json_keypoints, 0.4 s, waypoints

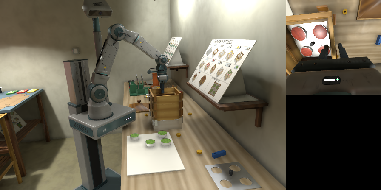R 252 414 218, -1 0 -100, -73 68 1, 34. Base. Camera 1078 -683 615, -65 70 -29, 74 67 -6
{"arm": {"points": [253.2, 413.8, 338.1, 272.0, 395.9, 217.9, 232.7, 432.6, 218.4]}, "base": [0.0, 0.0, 0.000]}

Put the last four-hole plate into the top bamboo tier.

{"arm": {"points": [272.4, 404.9, 392.7, 291.3, 387.8, 272.4, 252.0, 424.4, 273.0]}, "base": [0.0, 0.1, 0.000]}
